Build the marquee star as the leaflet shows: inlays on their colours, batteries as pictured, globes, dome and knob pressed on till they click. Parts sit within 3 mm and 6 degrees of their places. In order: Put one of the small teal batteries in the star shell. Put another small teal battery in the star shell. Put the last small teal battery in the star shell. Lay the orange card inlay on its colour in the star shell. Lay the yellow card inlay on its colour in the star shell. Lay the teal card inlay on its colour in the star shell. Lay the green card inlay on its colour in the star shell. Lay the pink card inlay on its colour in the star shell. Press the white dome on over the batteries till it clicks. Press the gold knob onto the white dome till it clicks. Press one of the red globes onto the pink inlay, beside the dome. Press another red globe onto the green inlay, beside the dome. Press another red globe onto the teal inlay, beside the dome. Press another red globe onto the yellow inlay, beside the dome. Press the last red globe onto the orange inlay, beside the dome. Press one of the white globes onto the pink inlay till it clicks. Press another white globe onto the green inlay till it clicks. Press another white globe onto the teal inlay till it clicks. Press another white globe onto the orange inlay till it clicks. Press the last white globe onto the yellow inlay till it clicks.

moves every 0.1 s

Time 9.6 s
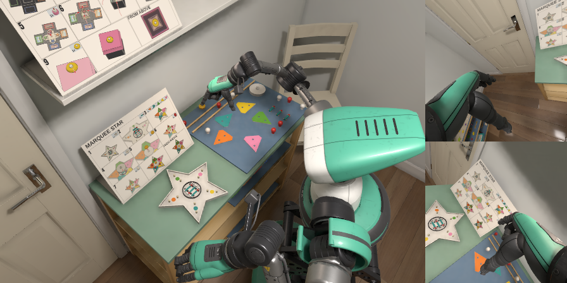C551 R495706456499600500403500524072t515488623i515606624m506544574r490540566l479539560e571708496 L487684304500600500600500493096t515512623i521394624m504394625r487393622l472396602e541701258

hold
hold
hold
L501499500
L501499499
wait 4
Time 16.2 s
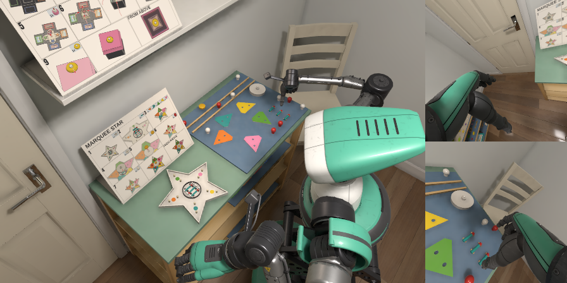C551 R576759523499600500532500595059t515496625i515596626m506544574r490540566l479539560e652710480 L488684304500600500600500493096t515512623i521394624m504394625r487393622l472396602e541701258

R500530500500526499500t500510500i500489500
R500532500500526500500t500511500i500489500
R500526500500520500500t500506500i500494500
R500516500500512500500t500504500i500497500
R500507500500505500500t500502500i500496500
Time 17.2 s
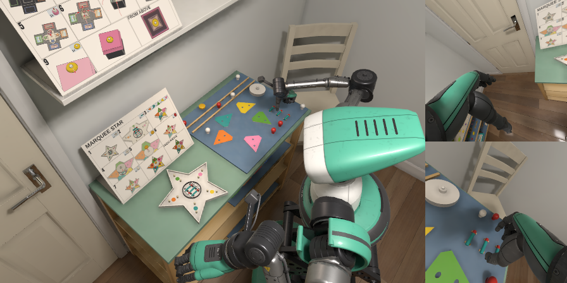C551 R576773523500600500566500575036t515512624i515582625m506544574r490541566l479539560e642711489 L488684304500600500600500493096t515512623i521394624m504394625r487393622l472396602e540701258

R500503499500501500500
R499510497
R498517497500502500500
R499522498
R500522499
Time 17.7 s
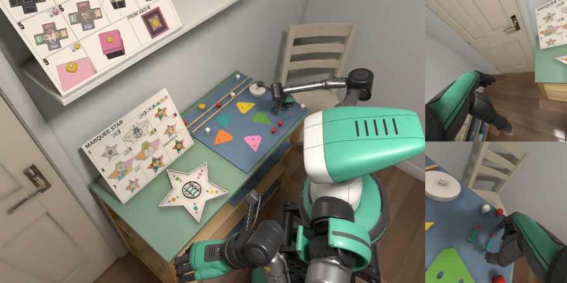C551 R576781522500600500568500574036t515512624i515582625m506544574r490541566l479539560e640711490 L487684304500600500600500493096t515512623i521394624m504394625r487393622l472396602e540701258

R500517500
R500510500
hold
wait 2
R500500500t500504500i500497500
R501499500t500506500i500495500
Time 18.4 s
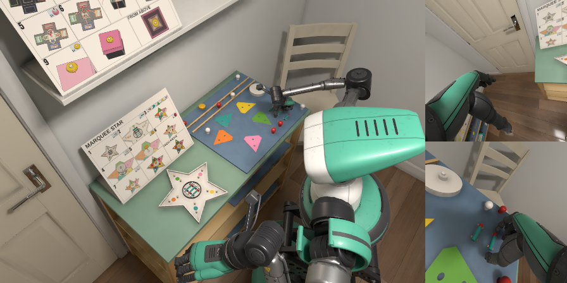C551 R576784522500600501568500574036t515512624i515582625m506544574r490541566l479539560e639711491 L488684304500600500600500493096t515512623i521394624m504394625r487393622l472396602e540701258

hold
Rt500504500i500495500
Rt500504500i500495500
hold
Rt500499500i499500500
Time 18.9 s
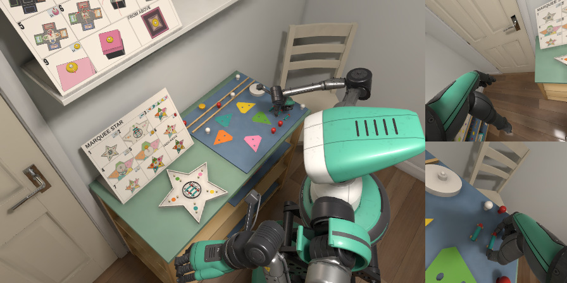C551 R576784522500600500568500574026t515518625i515575625m506544574r490541566l479539560e639711491 L488684304500600500600500493096t515512623i521394624m504394625r487393622l472396602e540701258

Rt500504499i500496499m500500499r500500499l500500499
R500499500t500507499i500493499m500500497r500500497l501500497
R500493500i501494499
R499486500500499500500t500507499i501493499m500500497r500500497l501501497
R496477498500497500500m500500497r500500497l500500497
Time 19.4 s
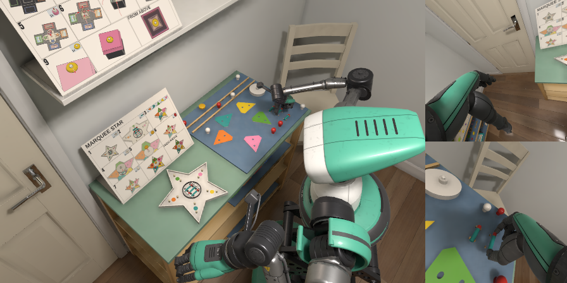C551 R576781522500600500567500574025t515519624i515574625m506544571r490541563l479539557e640711490 L487684304500600500600500493096t515512623i521394624m504394625r487393622l472396602e540701258

R491472496500495500500m500500497l500500498e502503499
R479477492500488500500m500500497r500500497l500500498
R466487488499481500500
R457495483500475500500m500500497r500501498l500501498
R452499479500472500500
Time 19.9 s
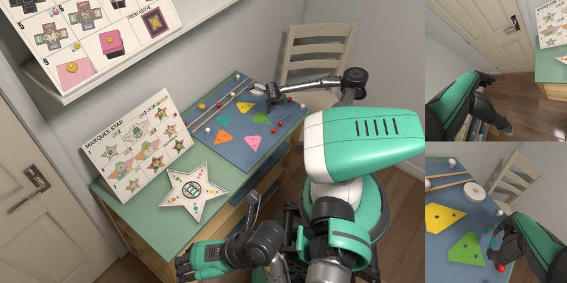C551 R562772517500600500545500589025t515519624i515574625m506544567r491541559l479540553e635712493 L488684304500600500600500493096t515512623i521394624m504394625r487393622l472396602e540701258

R451500476500470500500
R452500475500470500500m500501499r499501499l500501499
R454500474500470501500
R455500473500470501500
R456500471499470501500
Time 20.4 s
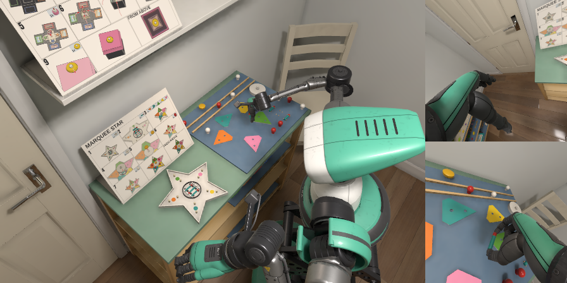C551 R536772504501600500491500600025t515519624i515574625m506545565r490542558l478541552e621715499 L488684304500600500600500493096t515512623i521394624m504394625r487393622l472396602e540701258

R457499470499470501500
R459500469500469501500
R461500468500469501500
R462499467499470501500
R463499466499470501500
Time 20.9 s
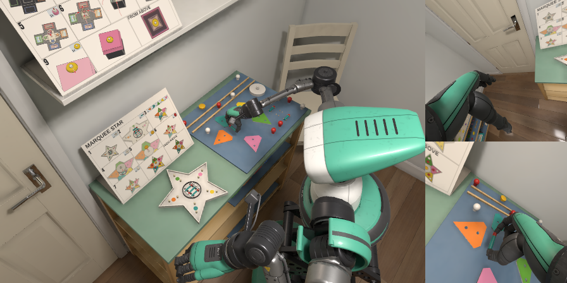C551 R512772485501600500435501576026t515519624i515574625m506545565r490542558l478541552e608718502 L488684304500600500600500493096t515512623i521394624m504394625r487393622l472396602e540701258

R465500464500470501500
R466500462500470501500e474503501
R467500461499470501500e471501499
R468499460499470501500
R470500459499470501500
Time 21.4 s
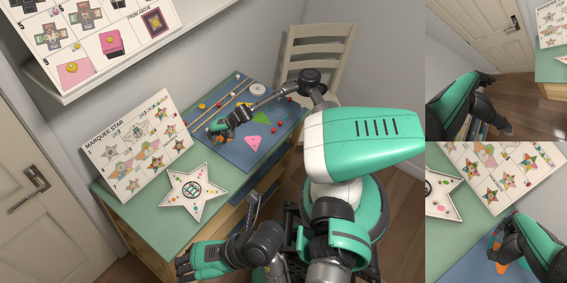C551 R496772467501600500406501535026t515519624i515574625m506545565r490542558l478541552e592720502 L488684304500600500600500493096t515512623i521394624m504394625r487393622l472396602e540701258

R472499458499470501500
R473500456499470501500
R474500455499470501500
R475500454499470500500
R477499453499470500500
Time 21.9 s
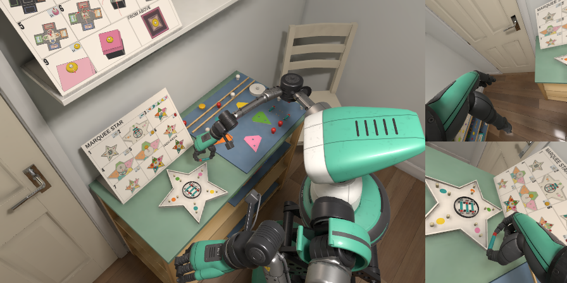C551 R481772443501600500402501480026t515519624i515574625m506545565r490542558l478541552e574723498 L488684304500600500600500493096t515512623i521394624m504394625r487393622l472396602e540701258

R478499451499470501500e462502482
R479500450499471501500e462502479
R482504452499473501500e463505476
R485509457499475501500e468508476
R490512469500482501500
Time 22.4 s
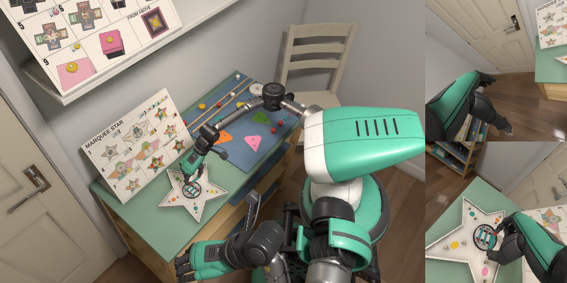C551 R470774416500600500428500431025t515519624i515574625m506545565r490542558l478541552e554726486 L487684304500600500600500493096t515512623i521394624m504394625r487393622l472396602e541701258

R494513481500489500500
R498509491499495500500
hold
hold
hold
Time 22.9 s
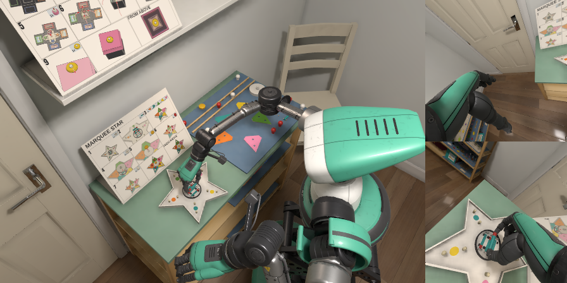C551 R469777412500600500432500426026t515519624i515574625m506545565r490542558l478541552e550728483 L488684304500600500600500493096t515512623i521394624m504394625r487393622l472396602e541701258

R498503502501500500500
R496507504
R497508503
R499507501
R500506500
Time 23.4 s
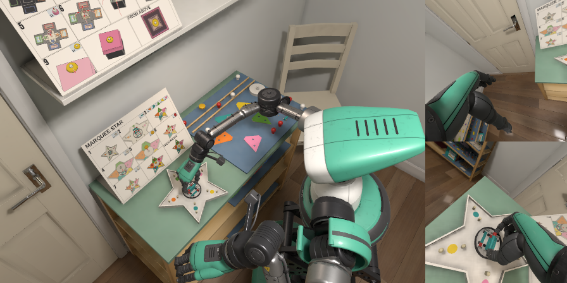C551 R468781413501600501433501426026t515519624i515574625m506545565r490542558l478541552e550729482 L487684304500600500600500493096t515512623i521394624m504394625r487393622l472396602e541701258

R500505500
R500503500
R500502500
R500501500
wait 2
Rt500504500i500497500
Rt500501500i500499500
Rt500499500i500501500
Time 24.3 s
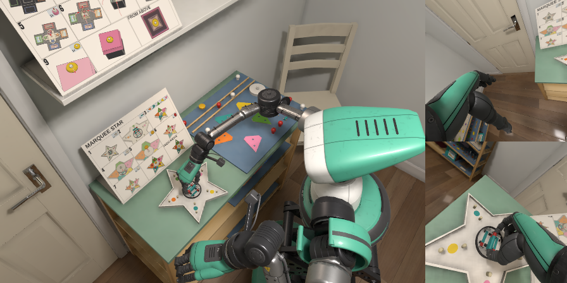C551 R468782413500600501433501426026t515519624i515575625m506545565r490542558l478541552e550730482 L487684304500600500600500493096t515512623i521394624m504394625r487393622l472396602e541701258

Rt500498500i500502500
Rt500498500i500502500
Rt500497500i500503500
Rt500495500i500506500m500499504r500500502l500499502
Rt500495500m500499506l500500503
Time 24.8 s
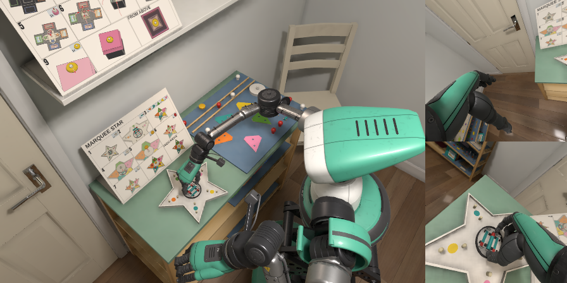C551 R468782413500600501433501426032t515515624i515579625m506544566r490542558l478541552e550730482 L487684304500600500600500493096t515512623i521394624m504394625r487393622l472396602e541701258

Ri500503500m500499507r501497504l500500504
Rm500500505r500497504l500500503
Rm500500503
Rr500500502l500500502
Rm500500501r500500502
hold
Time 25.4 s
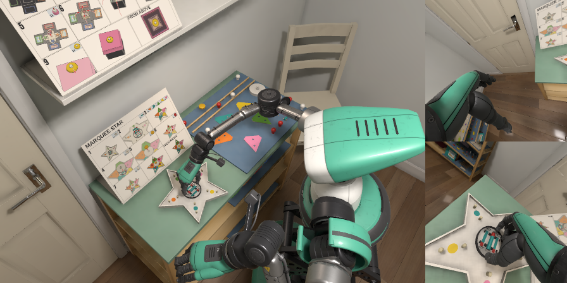C551 R468782413500600501433501426037t515511624i515582625m506544574r490539564l478541558e550730482 L487684304500600500600500493096t515512623i521394624m504394625r487393622l472396602e541701258

R501496501r500501502l501498502
R503490503
R508481510l501499501
R516473519
R525473529
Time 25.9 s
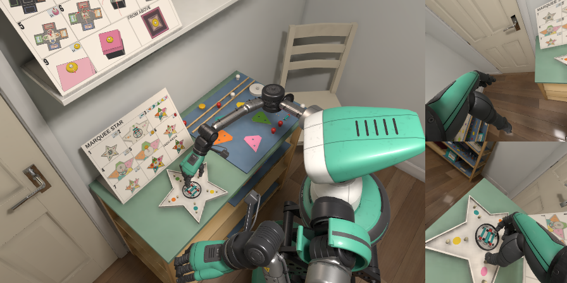C551 R473773419500600501432500426037t515511624i515582625m506544574r490540566l479539560e554727486 L487684304500600500600500493096t515512623i521394624m504394625r487393622l472396602e541701258

R531481537e537489527
R535490541e542491526
R536496542500499500500e547494524
R537500542
R537500543
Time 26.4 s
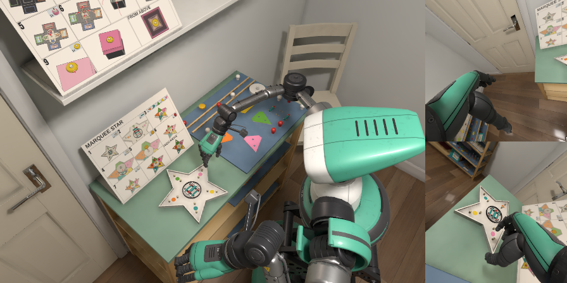C551 R491770441499600501433500426037t515511624i515582625m506544574r490540566l479539560e577723499 L487684304500600500600500493096t515512623i521394624m504394625r487393622l472396602e540701258

R536500543
R536500543
R537501543
R536500543500499499500
R536500543
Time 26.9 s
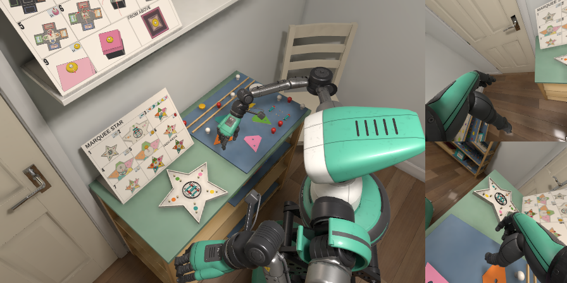C551 R511769463499600501433500425037t515511624i515582625m506544574r490540566l479539560e604719502 L488684304500600500600500493096t515512623i521394624m504394625r487393622l472396602e540701258

R536500543
R536501543
R536500543
R536500543e531494490
R536500543
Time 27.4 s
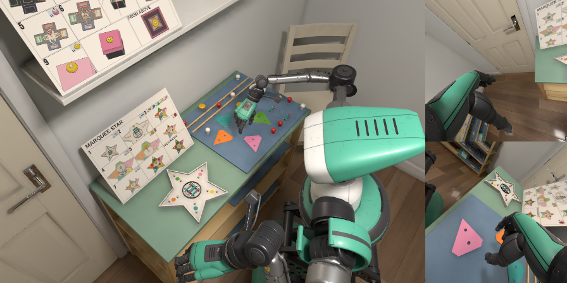C551 R528770484500600500433500425037t515511624i515582625m506544574r490540566l479539560e625713498 L487684304500600500600500493096t515512623i521394624m504394625r487393622l472396602e540701258

R536500543
R536501543500499499500
R535500542
R535500543
R536500543
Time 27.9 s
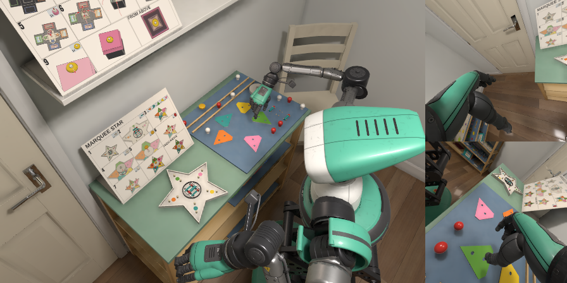C551 R550770509499600500434500425037t515511624i515582625m506544574r490540566l479539560e636711493 L487684304500600500600500493096t515512623i521394624m504394625r487393622l472396602e541701258

R536500542
R534501541
R531504538
R525508530
R517512520
